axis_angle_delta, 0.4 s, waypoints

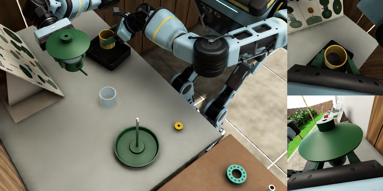R 677 -139 249, 7 95 -31, 100 -8 0, 59. L 447 -280 97, 45 -62 -64, -81 -59 0, 58. Camera 948 444 889, -42 -42 -80, -73 68 2

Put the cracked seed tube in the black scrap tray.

right position: 0.0 0.0 0.0; gripper: 4.4
left position: 0.1 -0.1 -0.8; rotation: 0.01 0.34 0.94 0.1; gripper: 4.4
